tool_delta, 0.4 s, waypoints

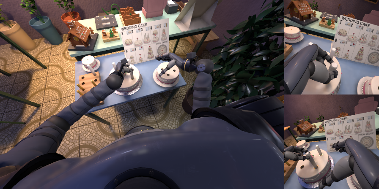R 98 423 389, -79 62 -1, -11 -12 99, 96, tips 15 -12 123, 21 106 124, 4 106 125, -13 107 122, -28 104 102. L -78 486 426, 58 64 50, 65 0 -76, 8, tips 15 -31 124, 16 -63 125, 7 -45 65, -10 -41 58, -22 -41 52. Base. Head -16 64. Camera 694, 0 90 43, 100 0 0

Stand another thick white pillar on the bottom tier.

R500500500 L472501524500500500492t500498500i500502500m500500500r500500500l501501501 B500500500
